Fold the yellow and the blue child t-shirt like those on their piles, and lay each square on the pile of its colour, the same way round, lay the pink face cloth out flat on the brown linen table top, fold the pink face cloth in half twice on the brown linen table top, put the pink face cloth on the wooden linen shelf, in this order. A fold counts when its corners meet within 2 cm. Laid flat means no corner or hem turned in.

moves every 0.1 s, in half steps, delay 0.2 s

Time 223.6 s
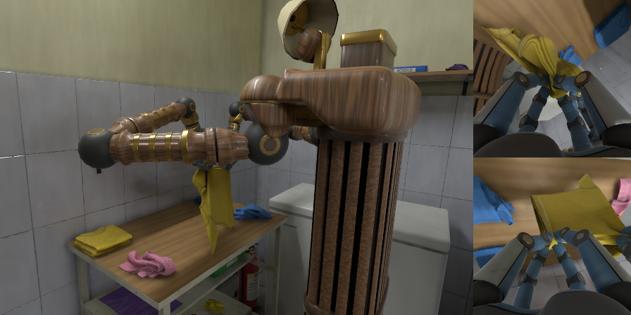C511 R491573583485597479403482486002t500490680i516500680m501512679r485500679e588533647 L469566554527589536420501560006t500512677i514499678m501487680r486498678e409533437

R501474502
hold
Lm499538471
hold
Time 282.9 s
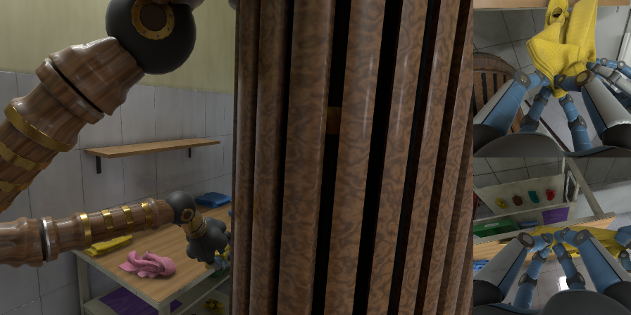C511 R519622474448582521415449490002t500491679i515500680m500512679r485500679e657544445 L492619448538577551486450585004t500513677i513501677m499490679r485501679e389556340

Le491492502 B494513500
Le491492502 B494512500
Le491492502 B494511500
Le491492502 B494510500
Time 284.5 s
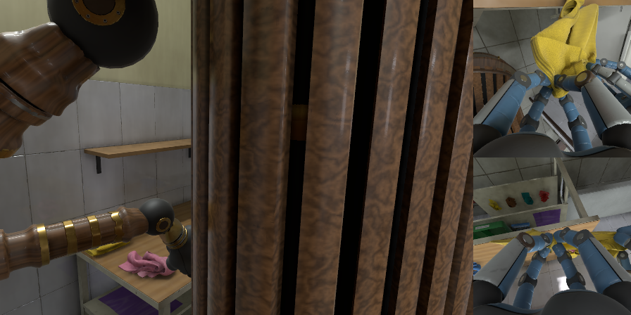C511 R509622461448583521415449490002t500491679i515500680m500512679r485500679e648544432 L483620435538577551486450585004t500513677i513501677m499490679r485502679e380556327

Le491490502
Le491490502
Le491490502
Le491490502
Le491490502
Le491490502
Le491490502
Le491490502
R499498496500500500500 L499498496500500500500e499502506
Le499502506
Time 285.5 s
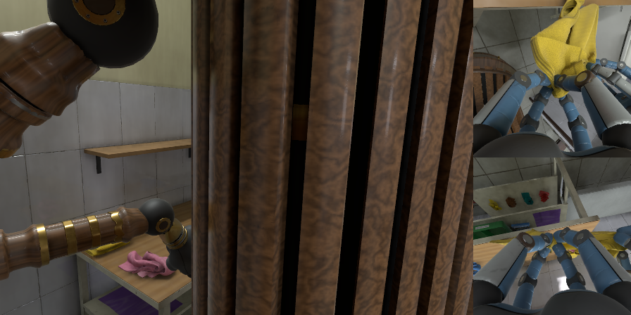C511 R509622461448583521415449490002t500491679i515500680m500512679r485500679e648544432 L483620435538577551486450585004t500513677i513501677m499490679r485502679e380556327

Le494494502
Le493492501 B498502500
Le493492501 B496504500
Le493492501 B495505500
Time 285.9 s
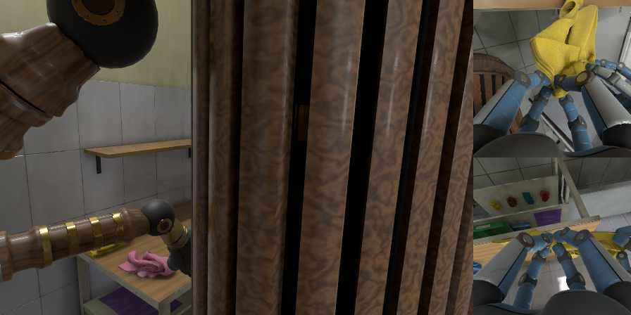C511 R510622462448583522415449490002t500491679i515500680m500512679r485500679e647545432 L483620436538577552486449585004t500513677i513501677m499490679r485502679e381557327

Le493492501 B494507500
Le493492501 B492509500
Le493492501 B491510500
Le492492499 B490510500
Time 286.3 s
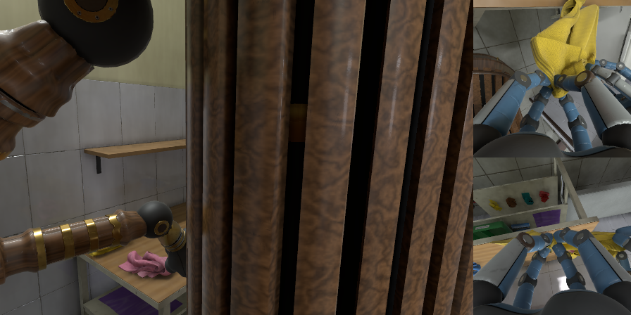C511 R508623458448583522414449490002t500491679i515500680m500512679r485500679e646545428 L481620433538577552486449585004t500513677i513501677m499490679r485502679e380557324

Le490490500 B489511501
Le490490500 B489511501
Le494494505 B490510500
Le497498505 B491509499
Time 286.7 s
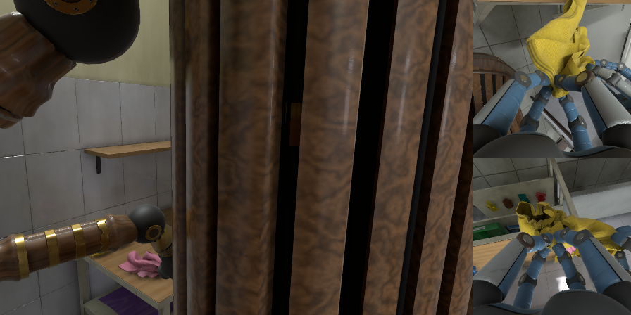C511 R505621449448583521415449490002t500491679i515500680m500512679r485500679e644544422 L478620425538577552486449585004t500513677i514501677m499490678r485502679e377556316

Le495496504 B492509499
Le496494501 B494508500
Le494494499 B495506500
Le494494499 B496504500
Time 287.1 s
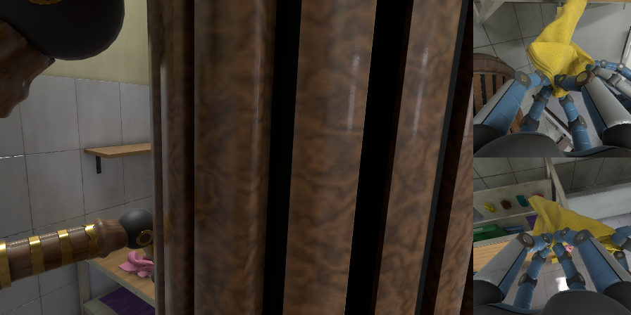C511 R504622445448583521415449490002t500491679i515500680m500512679r485500679e642544417 L477620421538577552486449585003t500513677i514501677m499491678r485502679e375557312

Le494494499 B497503500
Le494494499
R500498497 Le494494499
Le494494499
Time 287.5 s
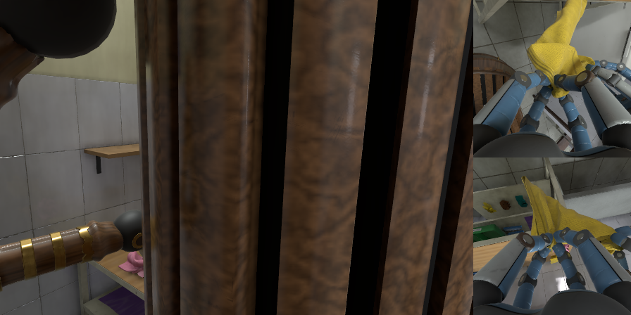C511 R503622443448583521415449490002t500491679i515500680m500512679r485500679e641544415 L476620419538577552486449585003t500513677i514501677m499491678r485502679e374557310

Le494494499
Le494494499
Le494494499
L500494487e494494499
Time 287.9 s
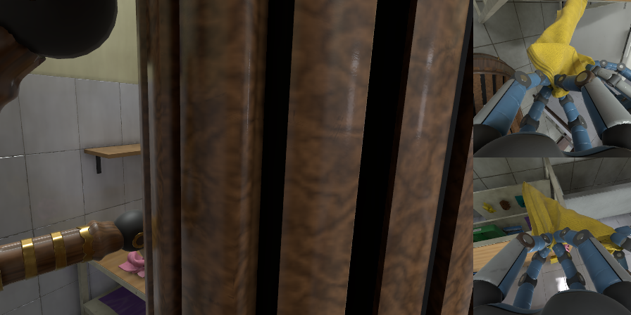C511 R503622443448583521415449490002t500491679i515500680m500512679r485500679e641544415 L476620419538577552486449585003t500513677i514501677m499491678r485502679e374557311

Le494494499
Le496496501
Le497496500
L499498496500500500500e500500503
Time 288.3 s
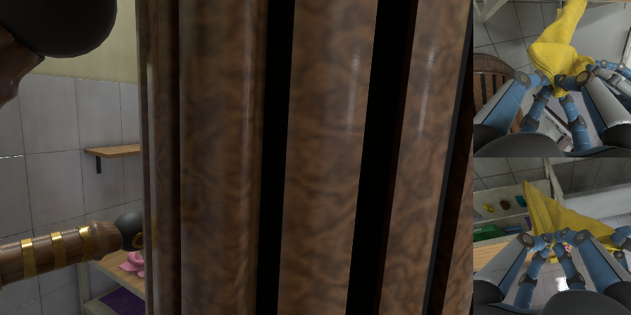C511 R503622443448583521415449490002t500491679i515500680m500512679r485500679e641544415 L476620419538577552486449585003t500513677i514501677m499491678r485502679e374557311

Le500498503
Le498496501
L500494490e497496500
Le497496500 B499501500
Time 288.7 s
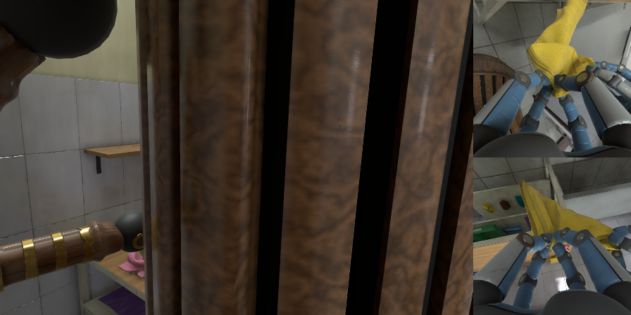C511 R503622443448583521415449490002t500491679i515500680m500512679r485500679e641544415 L476621420538577552487449585003t500513677i514501677m499491678r485502679e375557311

Le497496500 B498503500
Le497498500 B497504500
Le496498501 B496505500
Le496496501 B495507500
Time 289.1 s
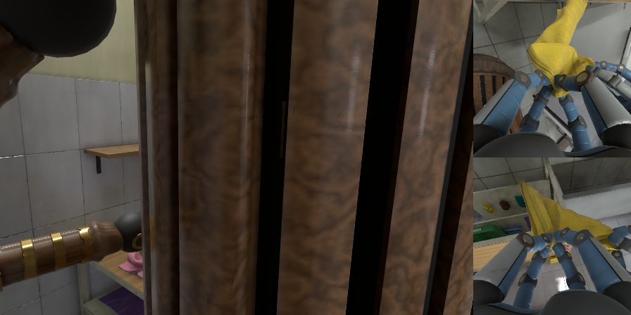C511 R503622442448583521415449490002t500491679i515500680m500512679r485500679e641544414 L475621419538577552487449585003t500513677i514501677m499491678r485502679e374557310

Le496496501 B494508500
Le497496500 B493509500
Le497496500 B492510500
Le496496501 B492511500
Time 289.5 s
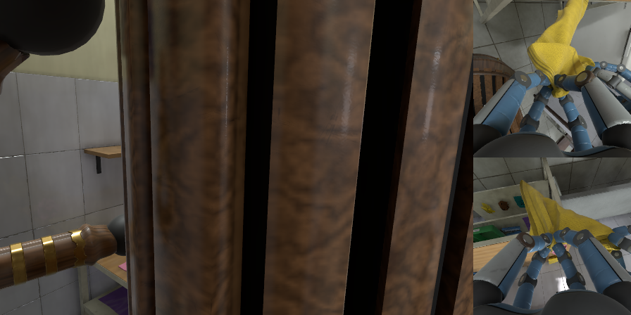C511 R501622439448583521415449490002t500491679i515500680m500512679r485500679e639544410 L473621415538576552487449585003t500513677i514501677m499491678r485502679e372557306

Le496498501 B492511500
Le496498501 B491512500
Le497496500 B490513500
Le497496500 B490513500
